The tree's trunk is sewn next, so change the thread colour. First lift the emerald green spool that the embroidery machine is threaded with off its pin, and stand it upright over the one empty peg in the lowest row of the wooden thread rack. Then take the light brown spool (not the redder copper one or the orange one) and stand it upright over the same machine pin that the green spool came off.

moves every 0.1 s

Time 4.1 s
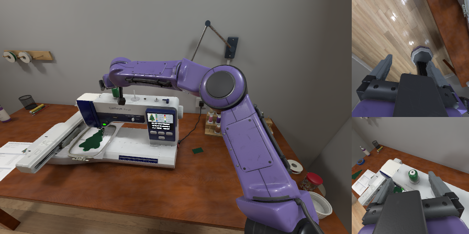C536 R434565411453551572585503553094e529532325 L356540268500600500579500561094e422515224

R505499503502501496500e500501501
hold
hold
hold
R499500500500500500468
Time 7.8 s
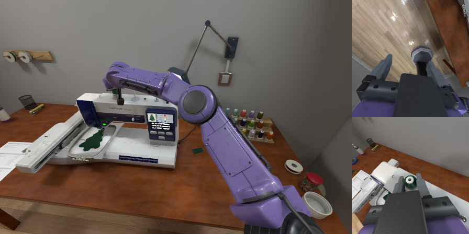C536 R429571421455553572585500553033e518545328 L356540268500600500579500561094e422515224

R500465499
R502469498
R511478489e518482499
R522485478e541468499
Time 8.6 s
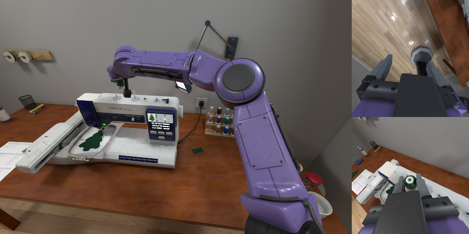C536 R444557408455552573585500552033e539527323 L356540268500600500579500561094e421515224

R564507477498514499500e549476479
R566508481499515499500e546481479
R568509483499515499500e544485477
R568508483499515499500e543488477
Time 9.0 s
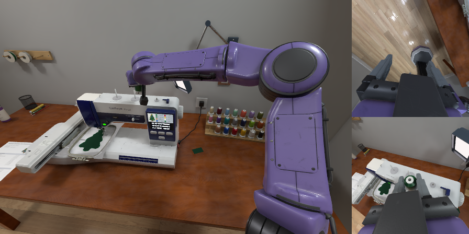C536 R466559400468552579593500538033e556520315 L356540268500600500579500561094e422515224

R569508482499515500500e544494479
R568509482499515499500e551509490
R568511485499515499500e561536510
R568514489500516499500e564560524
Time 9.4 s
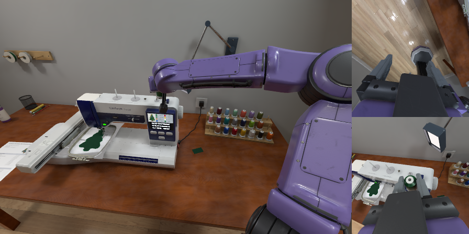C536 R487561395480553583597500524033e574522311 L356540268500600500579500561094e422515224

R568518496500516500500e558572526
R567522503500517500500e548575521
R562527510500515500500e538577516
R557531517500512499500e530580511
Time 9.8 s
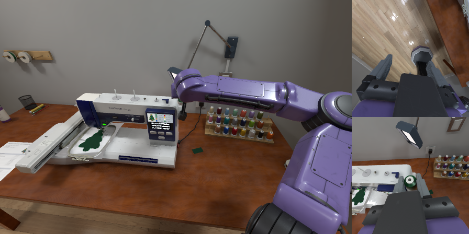C536 R513569393497553585600501504033e593549318 L356540268500600500579500561094e421515224

R552536525500509499500e523575504
R548540532500508499500e517561498
R544542537500507500500
R539542540500506500500
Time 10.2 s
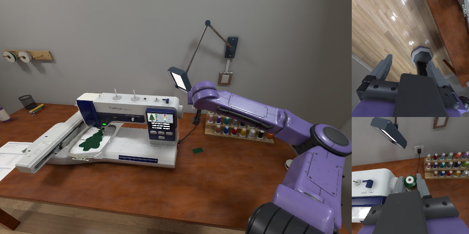C536 R530581403505553585600500494033e600571318 L356540268500600500579500561094e421515224

R536543541500506500500
R534543541500506499500
R534543541500506499500
R534543541500505500500
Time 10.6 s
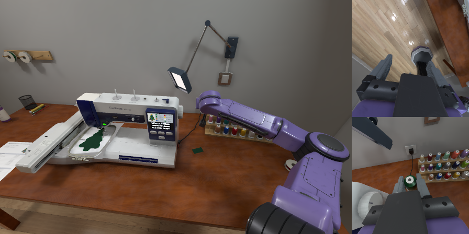C536 R543596417511553584599500486033e601576318 L356540268500600500579500561094e421515224

R534543541501505500500
R534543541501505500500e491486510
R532546539500505500500e485483514
R527550536500504500500
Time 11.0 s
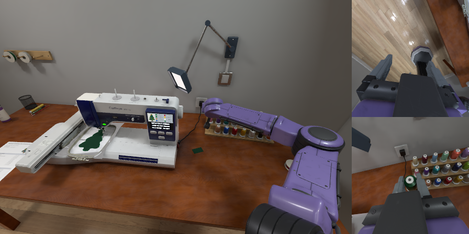C536 R554611431517553583598500480033e598571321 L356540268500600500579500561094e421515224

R520554530
R514556524500501500500
R508550517
R504540512
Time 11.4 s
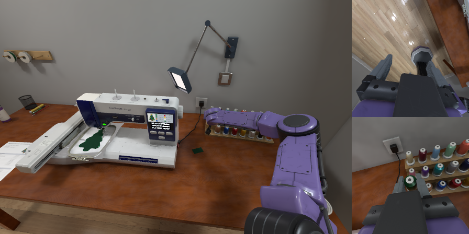C536 R560630441519553583597500478033e588567328 L356540268500600500579500561094e422515224

R502525507
R501513503
hold
hold
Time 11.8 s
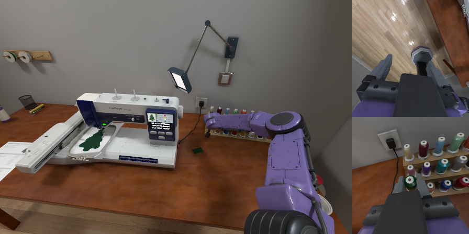C536 R561637443518553583598500478033e583567331 L356540268500600500579500561094e421515224

hold
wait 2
R501505499
R502511498
R502515498
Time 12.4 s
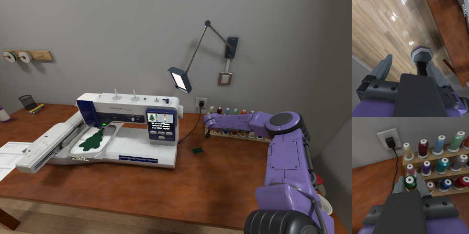C536 R561638442518553583598500478033e583568332 L356540268500600500579500561094e421515224

R501516499
R500517500
R500519500
R500520499
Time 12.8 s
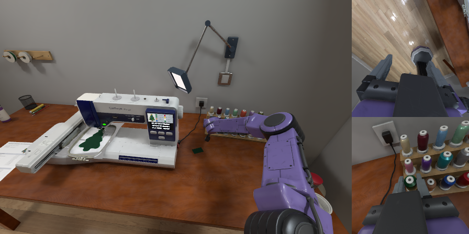C536 R561645442518553583598500478033e581569333 L356540268500600500579500561094e421515224

R500520499
R500517499
R500513500
R500507500
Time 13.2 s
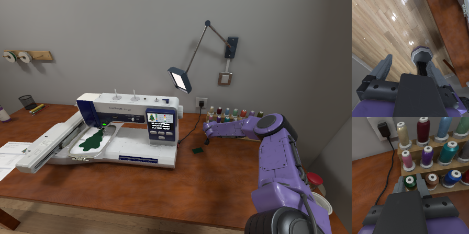C536 R561651442519553583598500478033e578572335 L356540268500600500579500561094e421515224

hold
hold
hold
R500500499500500499510
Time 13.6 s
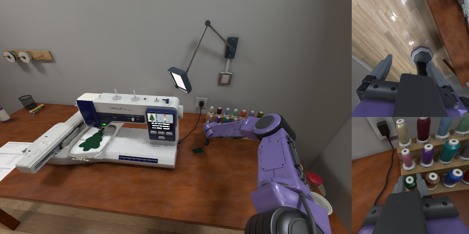C536 R561652442518553583598500478034e577572335 L356540268500600500579500561094e421515224

R501500500500500499507
hold
R500500500
R499496495
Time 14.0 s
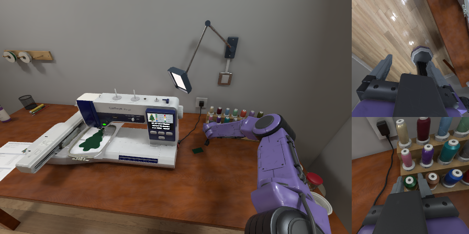C536 R561652442519553583598499478040e577572335 L356540268500600500579500561094e421515224

R497491486
R496484476
R496480469
R505482470
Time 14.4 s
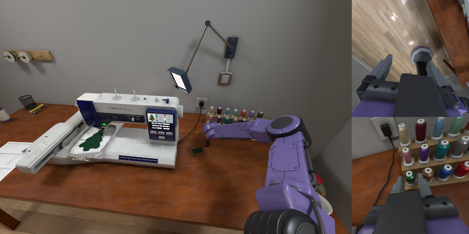C536 R560647435519553583598499478040e585570330 L356540268500600500579500561094e421515224

R521488477
R532496486
R533501494
R524502498
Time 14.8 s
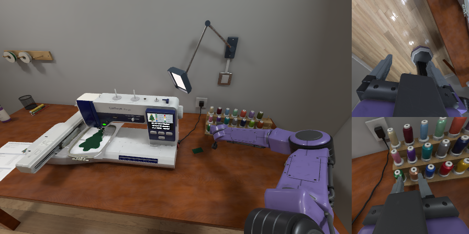C536 R570645429519553583598500478040e598576321 L356540268500600500579500561094e421515224

R513501500
hold
hold
hold
hold
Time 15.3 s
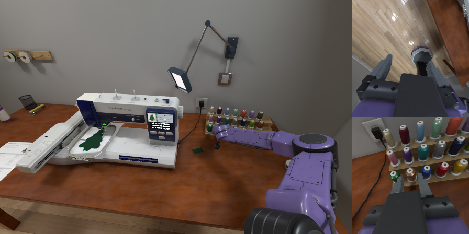C536 R572645429519553583598499478040e600577319 L356540268500600500579500561094e422515224

R502505507
R503509515
R504513521
R504514523
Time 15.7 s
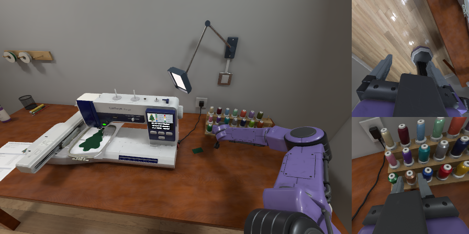C536 R573647432519553583598499478040e594574324 L356540268500600500579500561094e421515224

R504513521
R504511517
R502507510500500501500
hold
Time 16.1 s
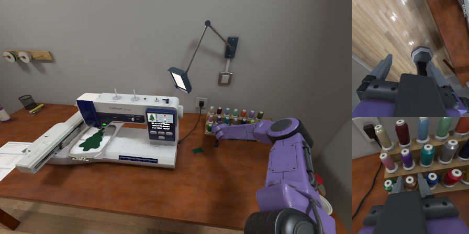C536 R574652439519553583598500478040e586572330 L356540268500600500579500561094e422515224

hold
hold
R500499499500500500495
hold
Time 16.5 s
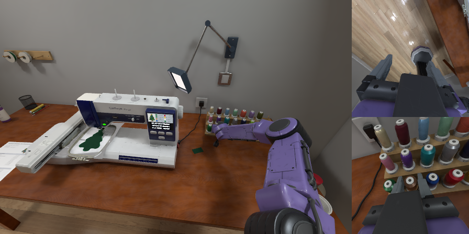C536 R574652440518553583598500478035e586572330 L356540268500600500579500561094e421515224

R500500500500500500495
hold
R500500500500500500495
hold
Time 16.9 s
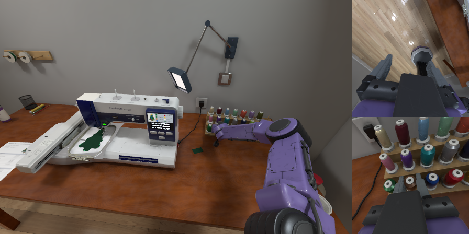C536 R574652440519553583598500478031e586572330 L356540268500600500579500561094e421515224

R500498500500500500495
R500490500
R500479500500500500504
R500466500
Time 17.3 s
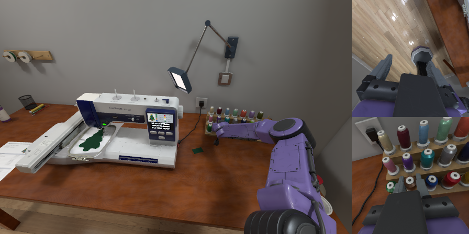C536 R574648439518553583598500478031e587572329 L356540268500600500579500561094e421515224

R500457499
R498449496
R494445490
R485444483500499500500
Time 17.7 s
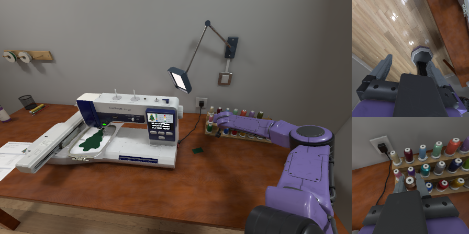C536 R573630437518553583598500478031e597572322 L356540268500600500579500561094e421515224

R477444476500498500500
R469448469500496499500e516529481
R464452465501496499500e510521486
R461455463501495499500e506514490
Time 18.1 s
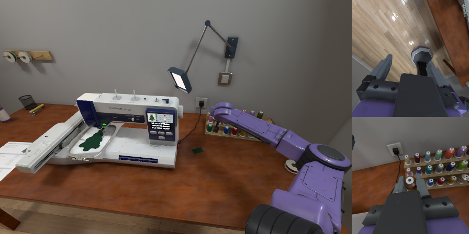C536 R562612427515553583598500483031e604583314 L356540268500600500579500561094e421515224

R460456463501495500500
R460456463500495500500
R460457462500496500500
R460457462500496500500
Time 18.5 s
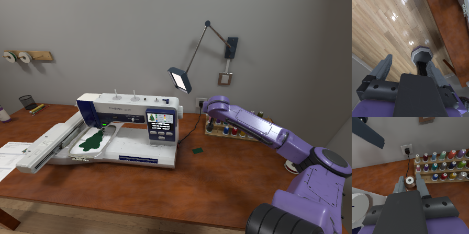C536 R547597414510553584599500489031e604586313 L356540268500600500579500561094e421515224

R460457462500496500500
R460457463499495500500
R459457464500495500500
R455459466500495500500
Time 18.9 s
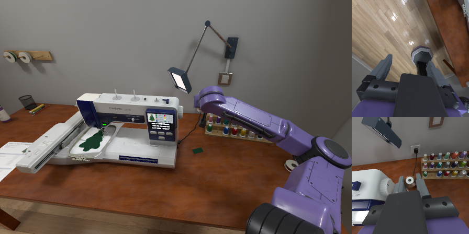C536 R533582401504553585600500495031e602579316 L356540268500600500579500561094e422515224

R451460469500495500500
R446463474499494500500e476449517
R442466480499492500500
R436472488500489500500
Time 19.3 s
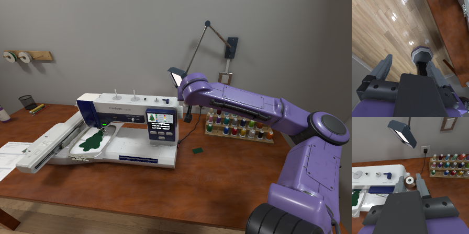C536 R514569393498553585600500502031e595561322 L356540268500600500579500561094e422515224

R433475495500486500500
R431481503500485500500
R430485508500484501500
R429490513501484501500
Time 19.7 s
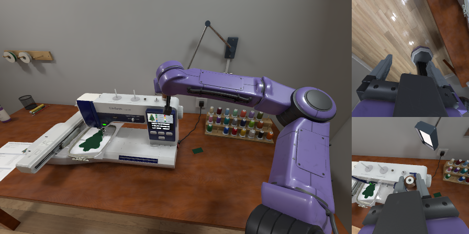C536 R490563394484554583598500519031e581546326 L356540268500600500579500561094e422515224

R429492517501484501500
R430493519501484501500
R431493519500485501500
R431493518501485501500
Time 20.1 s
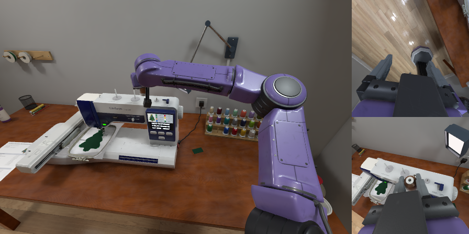C536 R466560401469554578593500537031e564539330 L356540268500600500579500561094e422515224

R431493518501485501500
R433495522501486501500e443507507
R436497527501488501500e439514506
R442501535501492501500
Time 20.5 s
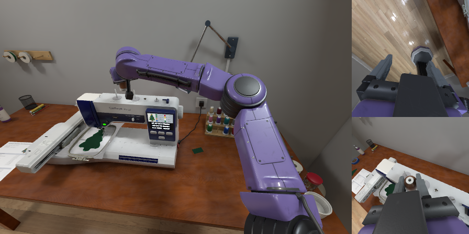C536 R442558409457554572586500551031e544540332 L356540268500600500579500561094e422515224

R450504539
R462505535
R474504526
R487502515
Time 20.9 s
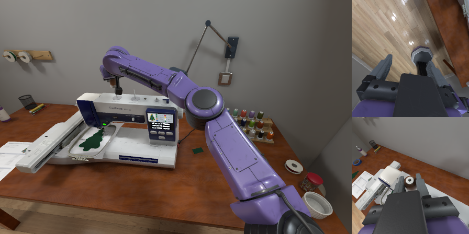C536 R430560420455554571585500553031e521547330 L356540268500600500579500561094e422515224

R496500508
hold
hold
hold
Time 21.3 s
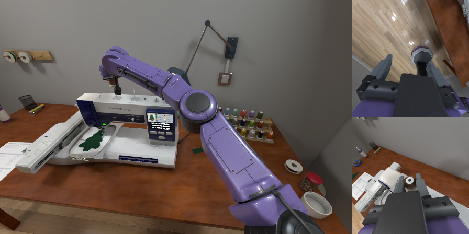C536 R429560421455553572585500553031e517549329 L356540268500600500579500561094e421515224

hold
hold
hold
R500503499
R500507499
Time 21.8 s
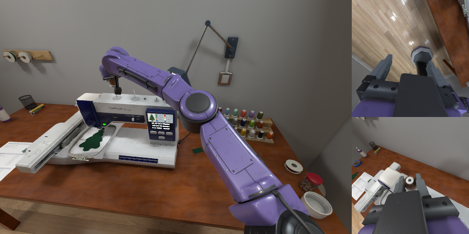C536 R429560421455553572585500553031e517549329 L356540268500600500579500561094e421515224

R500512499
R500515500
R500518500
R500522500
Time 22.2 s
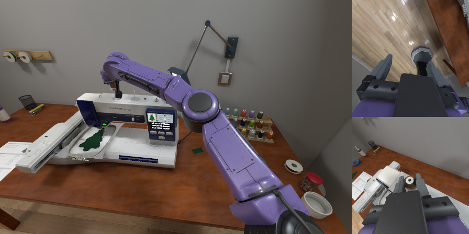C536 R429564421455552573585500553031e519550331 L356540268500600500579500561094e421515224

R501529500
R500527500e507508506
R500521499
R500514499
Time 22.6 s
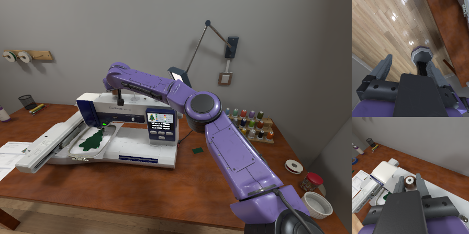C536 R429574421455553572585500553031e521552332 L356540268500600500579500561094e422515224

R501508499
hold
hold
hold
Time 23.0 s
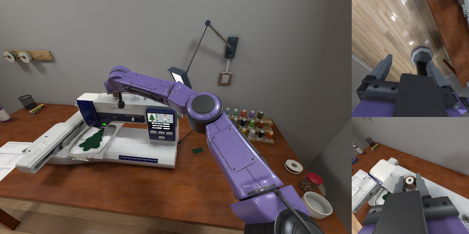C536 R429576421455553572585500553031e522552333 L356540268500600500579500561094e422515224

R500499499500500500525
hold
hold
hold
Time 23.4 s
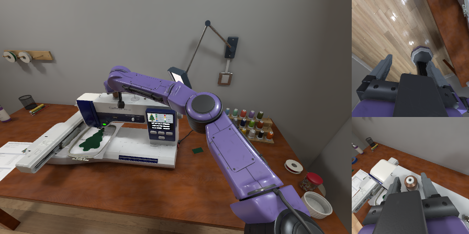C536 R429576421455553572585500553056e522552333 L356540268500600500579500561094e421515224

R501499499
R505493493
R510485485
R517475475
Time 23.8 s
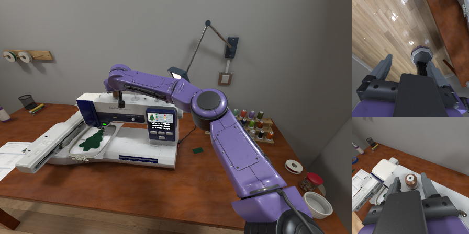C536 R431573418455553572585500553056e525550333 L356540268500600500579500561094e422515224

R522469467e538475500
R524466463e540475498
R523467464e536478496
R519473471e528483495
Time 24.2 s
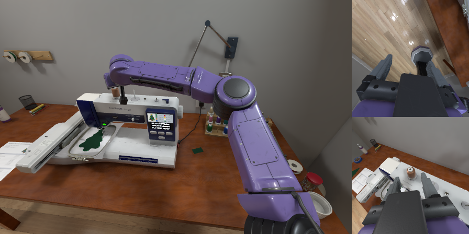C536 R438561406455552572585500553056e538541332 L356540268500600500579500561094e421515224

R514480479
R508489488
hold
hold
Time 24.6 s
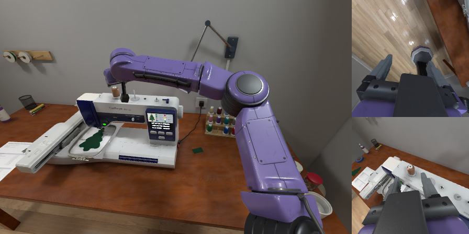C536 R441557401455553572585500553056e544538331 L356540268500600500579500561094e421515224

hold
hold
hold
hold
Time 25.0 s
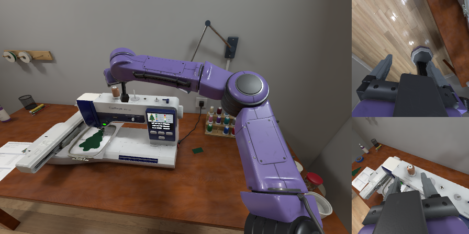C536 R441557401455553572585500553056e544538331 L356540268500600500579500561094e421515224

hold
hold
hold
hold
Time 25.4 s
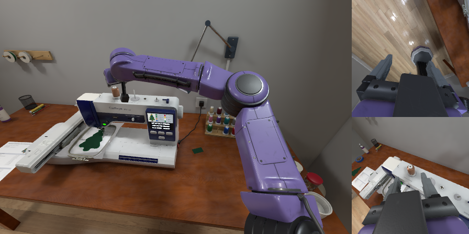C536 R441557401455553572585500553056e544538331 L356540268500600500579500561094e421515224

done
